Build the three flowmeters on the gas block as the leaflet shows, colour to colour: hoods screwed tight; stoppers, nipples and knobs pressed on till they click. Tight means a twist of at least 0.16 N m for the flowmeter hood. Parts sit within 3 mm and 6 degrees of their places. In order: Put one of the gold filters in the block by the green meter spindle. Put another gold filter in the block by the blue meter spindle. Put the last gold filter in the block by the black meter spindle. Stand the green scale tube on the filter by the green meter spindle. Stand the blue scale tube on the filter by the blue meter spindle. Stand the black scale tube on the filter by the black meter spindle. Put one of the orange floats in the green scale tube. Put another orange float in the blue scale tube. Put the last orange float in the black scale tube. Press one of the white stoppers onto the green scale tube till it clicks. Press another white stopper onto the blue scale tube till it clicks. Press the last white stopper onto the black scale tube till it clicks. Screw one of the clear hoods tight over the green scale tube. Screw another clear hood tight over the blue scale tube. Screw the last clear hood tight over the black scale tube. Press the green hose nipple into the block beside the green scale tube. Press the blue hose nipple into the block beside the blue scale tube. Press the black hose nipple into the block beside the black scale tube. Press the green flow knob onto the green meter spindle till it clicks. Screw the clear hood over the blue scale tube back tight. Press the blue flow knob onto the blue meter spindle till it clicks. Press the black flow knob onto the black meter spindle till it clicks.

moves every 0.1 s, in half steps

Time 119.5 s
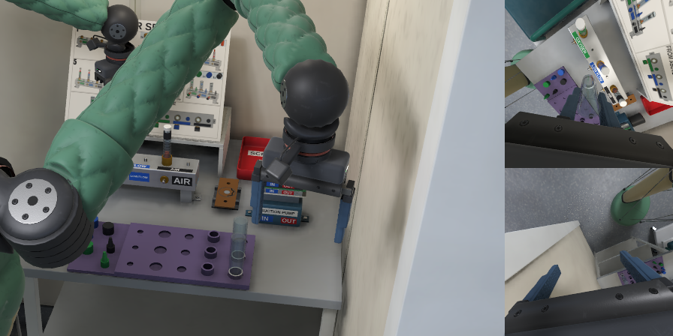C532 R526678491500600500404500529110e497629610 L434746697500600500573500568033e317651679

L405454548500464500500e426484494
L406456547500464500500e430486491
L408460543500466500500e435488489
L421480536500472500500e451500494
L439506528500478500500
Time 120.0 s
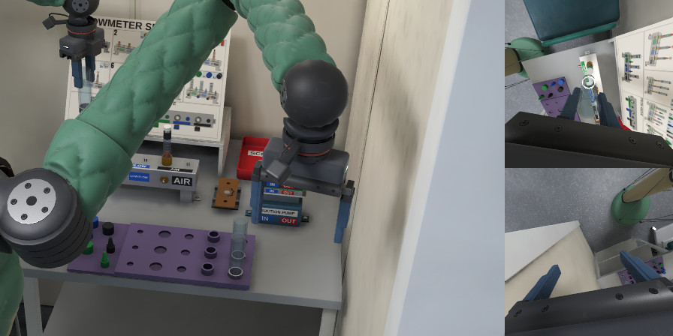C532 R526678491500600500404500529110e497629610 L411739709501600500550500587033e296645675

L466532516500488500500
L488550505
L498558499
L499560497e524532518
L497558496
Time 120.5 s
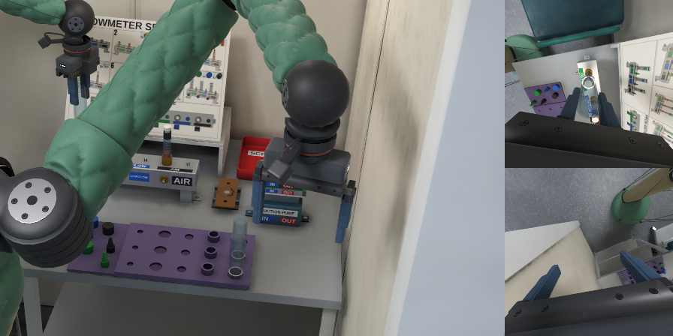C532 R527678492500600500404500529110e497629610 L409752710500600500547500588033e295651677

L496554495
L495550497500498500500
L497538501
L498522499
hold
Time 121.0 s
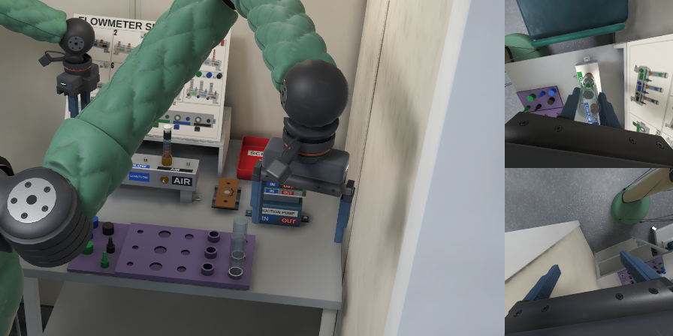C532 R526678491500600500404500529110e497629610 L409764710500600500546500589033e296657680

hold
hold
L497500496
L499504497
L498506499
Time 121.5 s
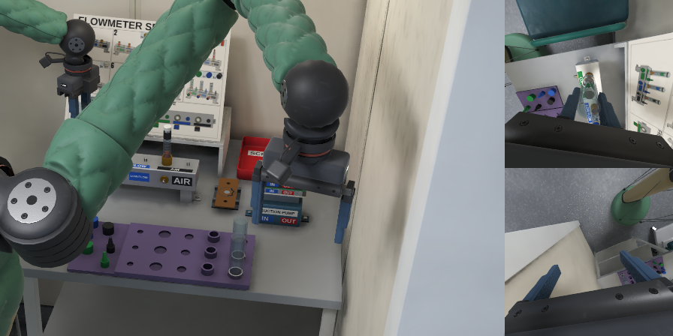C532 R526678491500600500404500529110e497629610 L409764710500600500546500589033e297657680

L498506499
L496508498
L496506498
L496502498
hold
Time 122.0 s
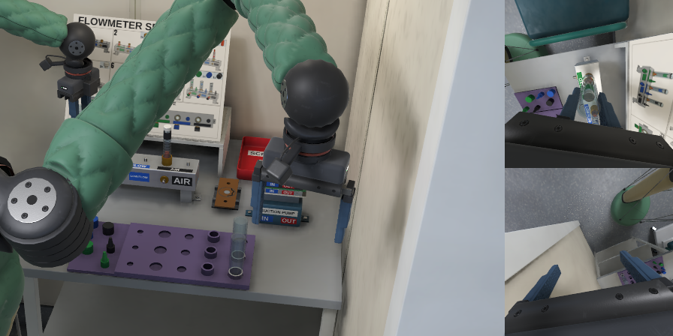C532 R526678491500600500404500529110e497629610 L409766710500600500546500589033e297658680

hold
hold
L496496498e512504502
L496494498
hold
hold
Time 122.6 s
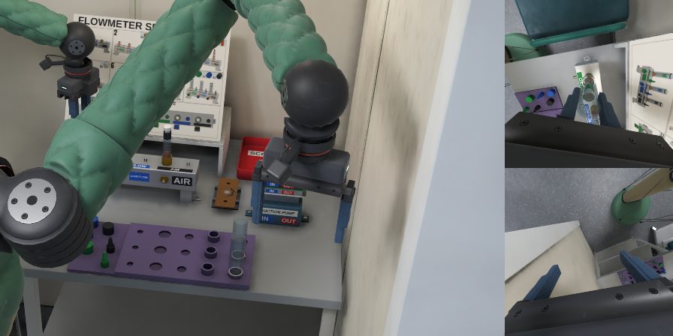C532 R526678491500600500404500529110e497629610 L409766710500600500546500589033e297657680

L496498498
L496502498
hold
hold
L498494499
L498488499
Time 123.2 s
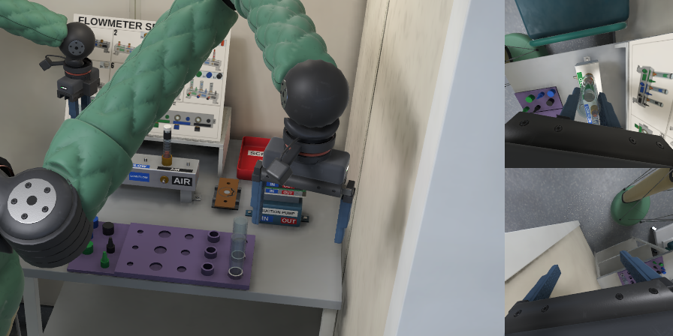C532 R526678491500600500404500529110e497629610 L409766710500600500546500589033e297657680

L496486498
L496488498
hold
hold
hold
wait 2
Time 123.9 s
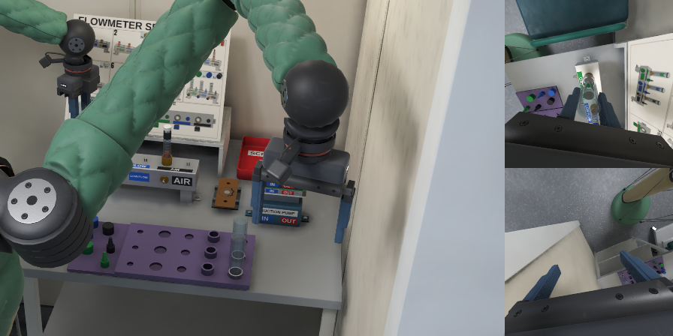C532 R526678491500600500404500529110e497629610 L409765710500600500546500589033e297657680

L496500498
L496502498
L496504498
L496502498
L496504498
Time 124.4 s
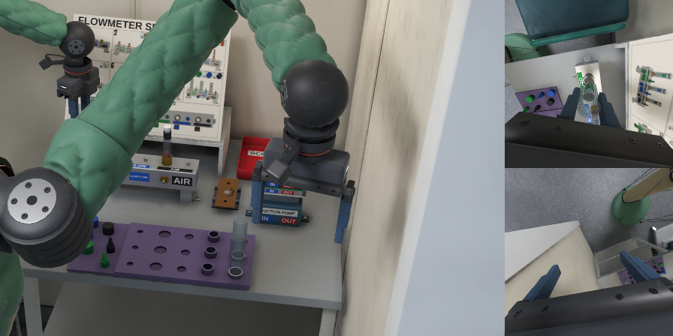C532 R526678491500600500404500529110e497629610 L409766710500600500546500589033e297657680

L498506499
hold
hold
hold
L496504498501500498504
L496510498
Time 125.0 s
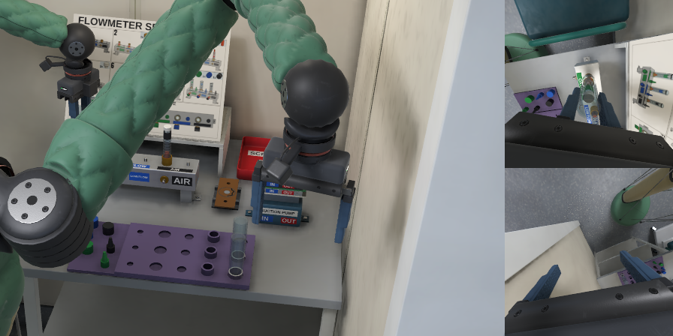C532 R526678491500600500404500529110e497629610 L409767710500600500546500589033e297658680

L496512498
L496508498
L496504498
L499502497502508501500
L499500497502546501500e508518507
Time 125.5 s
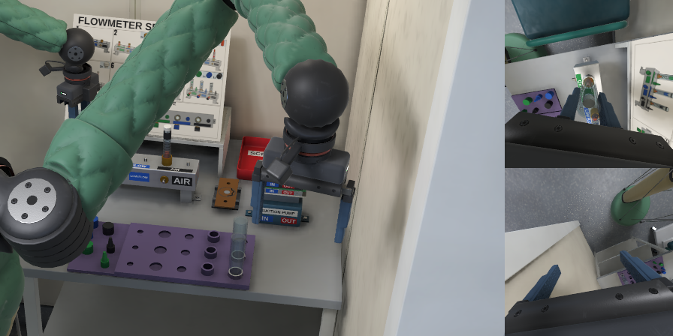C532 R526678491500600500404500529110e497629610 L409770710500600500548499588033e297660681

L498496499500586500500
L496496498500608500500e497536510
L496496498500612500500
L496496498500610500500e500534509
L496496498500612500500
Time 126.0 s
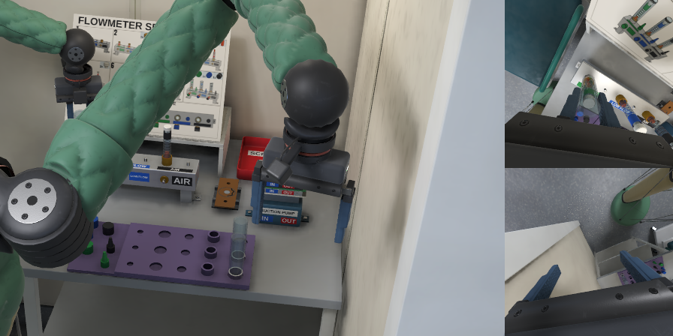C532 R526678491500600500404500529110e497629610 L409770710500600500599500515033e294666682

L498496499502610501500e502530508
L498496499500610500500
L496496498502610501500e505528507
L496496498503612499500e502524505
L496496498502610501500
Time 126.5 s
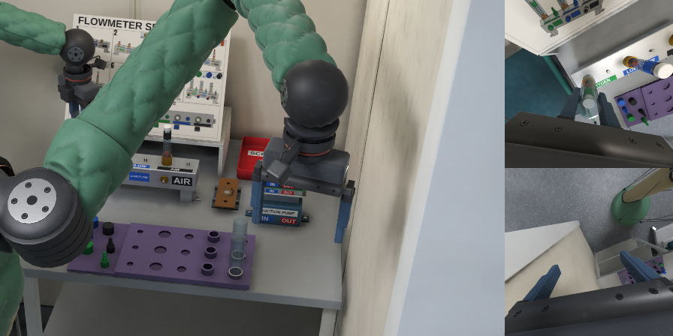C532 R526678491500600500404500529110e497629610 L409770710500600500572500430033e292672683

L496496498503610499500e503528506
L496496498501610498500e504520505
L498496499503610499500
L498496499503610499500e506526506
L498496499503610499500
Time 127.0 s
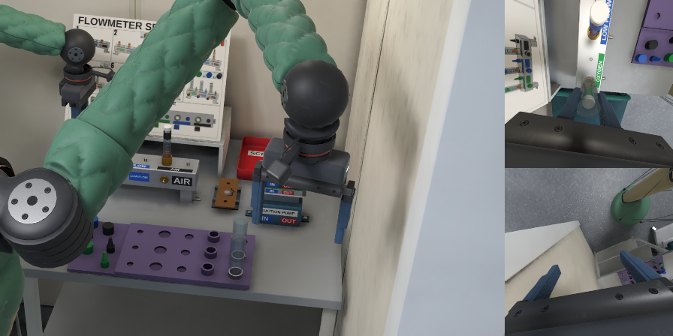C532 R526678491500600500404500529110e497629610 L409771710500600500469500405033e291676684

L498496499503610499500e504522505
L498496499501612498500
L498496499501612498500e503518504
L496496498501612498500
L498496499501610498500e507518504
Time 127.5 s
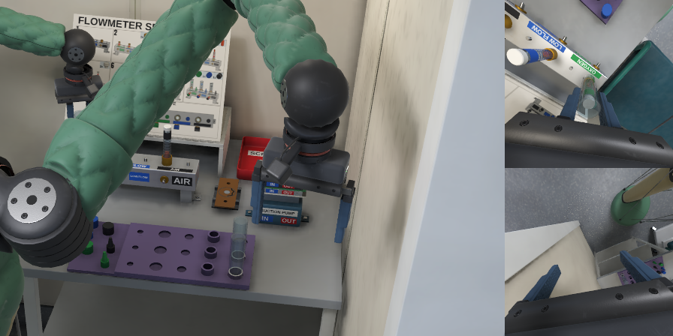C532 R526678491500600500404500529110e497629610 L409771710500600500403500477033e290680685

L498496499501610498500
L498496499501612498500e507518504
L498496499501604498500
L498496499501566498500
hold
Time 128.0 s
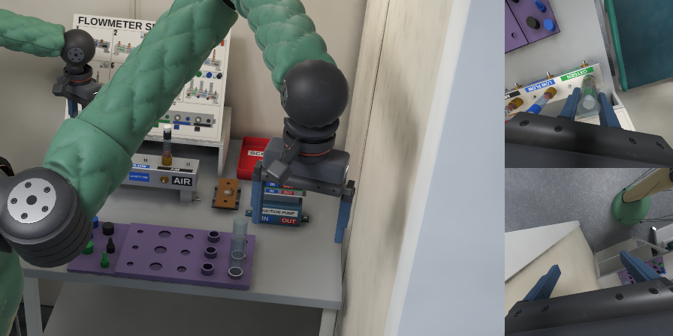C532 R526678491500600500404500529110e497629610 L409771710500600500419500558033e289683685

L498496499501504498500
hold
L498496499501500498511
L498496499501496498500
L498496499501484498500
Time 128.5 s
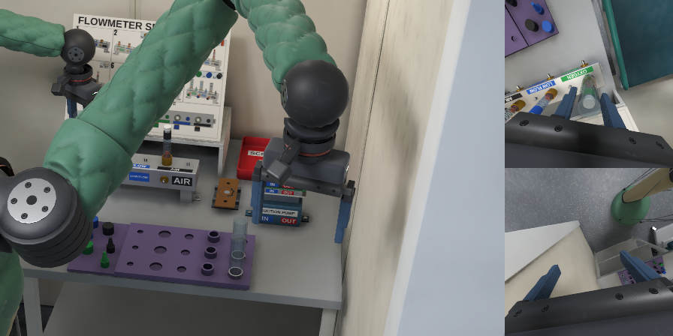C532 R526678491500600500404500529110e497629610 L409770710500600500421500561044e289683685

L496498498501448498500e512500502
L496498498501412498500
L497496496500394500500e511496501
L497496496498390499500e515494501
L498496499500392500500
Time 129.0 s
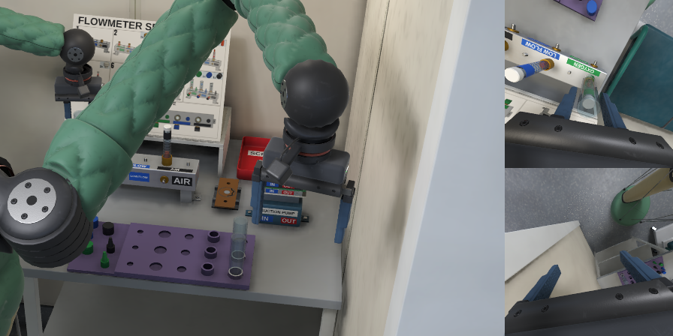C532 R526678491500600500404500529110e497629610 L409770710500600500400500491044e289680684

L498498499500390500500e517496502
L496498498500384500500
L496496498501386498500e515492501
L496498498499388497500
L498496499498388499500e515494501
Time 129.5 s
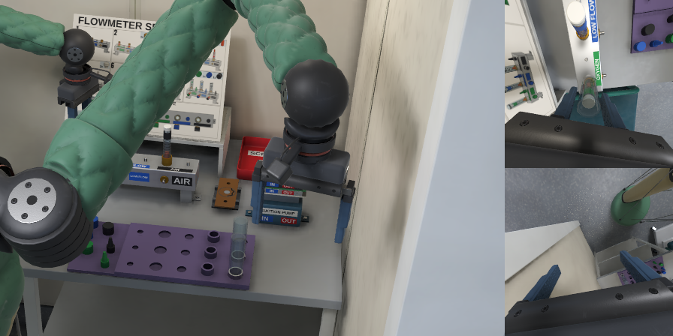C532 R526678491500600500404500529110e497629610 L409771710501600500467501406044e290677684

L496498498498388499500
L499496497500386500500e518490501
L497498496500384500500
L498496499500386500500e520492502
L496498498498386499500e518490501
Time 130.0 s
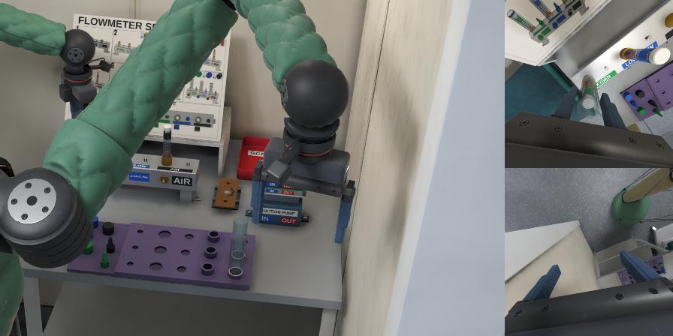C532 R526678491500600500404500529110e497629610 L409771710500600501566500425044e292672684

L496496498498386499500
L496496498500386500500e518490501
L498496499500384500500e521486500
L498496499501386498500
L496498498501384498500e521488500
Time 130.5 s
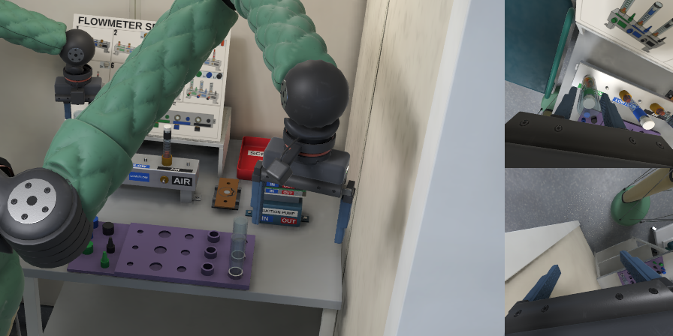C532 R526678491500600500404500529110e497629610 L409771710500600501600500510044e294667683

L496496498498388499495e523484499
L496496498498388499500
L498498499500388500495e523486499
L498496499500420500495
hold
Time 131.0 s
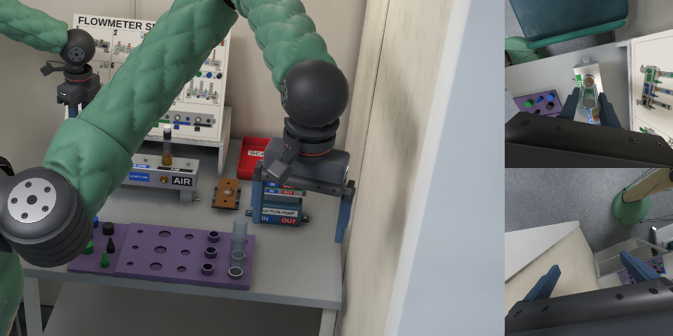C532 R527678491500600500404500529110e497629610 L409770710500600500548500588034e298660681

L496498498501524498495
L496498498501574498500e501526507
L498498499500602500495
L498498499502614501504e497538510
L498498499501610498500e497536510
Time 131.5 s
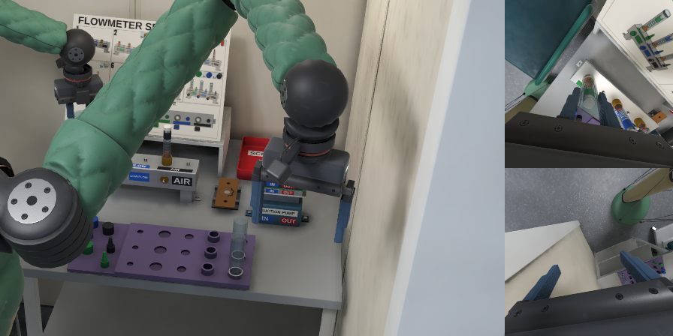C532 R526678491500600500404500529110e497629610 L409771710500600500595500531033e295665682

L498498499500610500500
L496498498503612499500e500536509
L496498498501612498500e501530507
L498498499500610500500
L498498499502610501500e503528506
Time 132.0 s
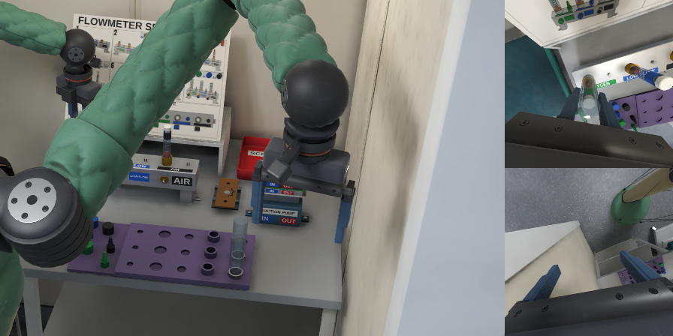C532 R527678491500600500404500529110e497629610 L409771710500600500582500443033e293671683

L496498498501610498500
L496498498501610498500e502526505
L496498498502612501500
L498498499503612499500e506524506
L498498499501612498500
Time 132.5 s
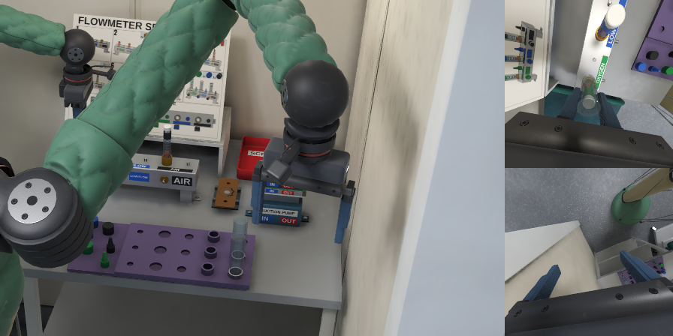C532 R526678491500600500404500529110e497629610 L409771710500600500484500401033e291675684

L498498499503608499500e506524506
L496498498503610499500
L498498499503610499500e509520505
L498498499503612499500
L498498499503612499500e507518504
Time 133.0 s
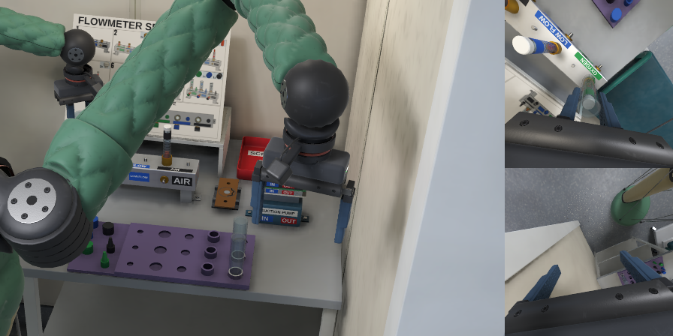C532 R526678491500600500404500529110e497629610 L409771710500600500407500462033e290679684

L498498499501608498500
L498498499501608498500e507518504
L498498499501610498500
L498498499501610498500e507518504
L498498499501578498500
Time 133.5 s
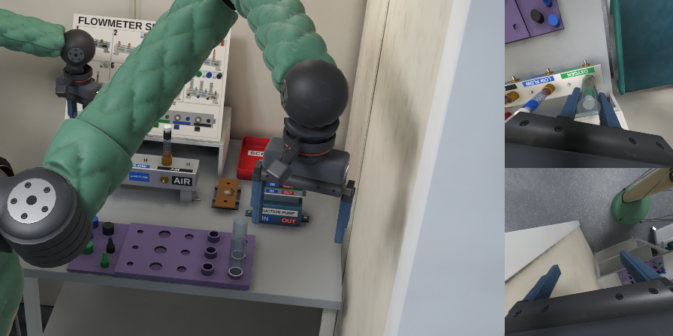C532 R526678491500600500404500529110e497629610 L409771710500600500417500556033e289682685

L498498499501534498500
hold
hold
L498498499501496498511
L498498499501484498500
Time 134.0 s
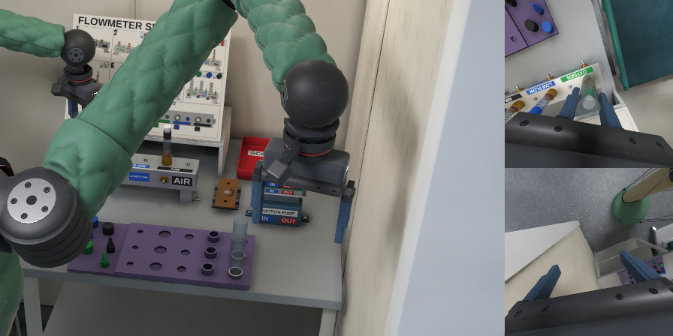C532 R526678491500600500404500529110e497629610 L409771710500600500421500562035e289682685

L498498499501448498500
L496496498501412498500e511498501
L496496498501394498500
L497496496500390500500e517496502
L497498496498388499500e517494502
